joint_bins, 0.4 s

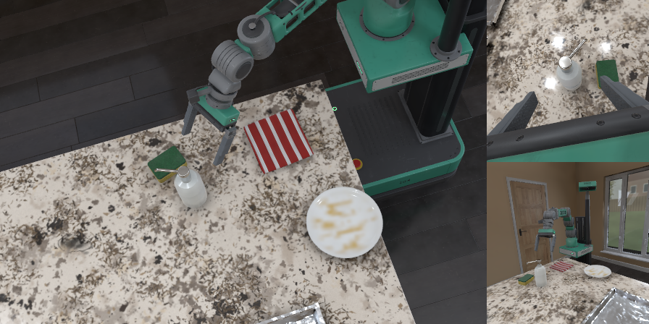R joints -28 27 10 61 -1 50 0, 683 329 220, 47 25 -85, 47 -88 0, 110. Torso joints 540. Camera 637 1109 1685, -2 -43 -90, -96 26 -10

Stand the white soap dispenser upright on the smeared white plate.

128 139 129 122 128 122 128 255 128
